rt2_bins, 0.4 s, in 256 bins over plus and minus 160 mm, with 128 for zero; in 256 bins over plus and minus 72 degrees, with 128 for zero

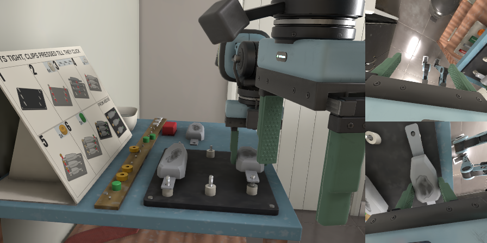R 392 -154 55, 0 0 -100, -97 24 0, 53. L 492 207 182, 0 0 -100, 0 -100 0, 110. Base. Camera 640 464 303, -16 -95 -25, -99 15 3

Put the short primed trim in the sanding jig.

0 128 128 119 128 128 128 154 128 128 128 128 128 128 0 128 128 128
